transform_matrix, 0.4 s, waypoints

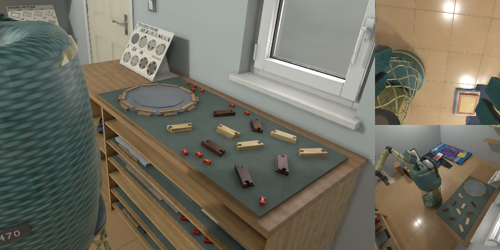R 579 -268 312, 0 0 -100, 0 -100 0, 112. Base. Camera 644 69 625, -77 44 -46, 47 88 5
matrix: 1.000 0.001 -0.002 0.579 0.001 -1.000 0.001 -0.268 -0.002 -0.001 -1.000 0.312; gripper: 0.112
base: 0.000 0.000 0.000

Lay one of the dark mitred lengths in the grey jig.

matrix: 1.000 0.001 0.001 0.578 0.001 -1.000 0.000 -0.268 0.001 0.000 -1.000 0.313
base: -0.078 0.000 0.000
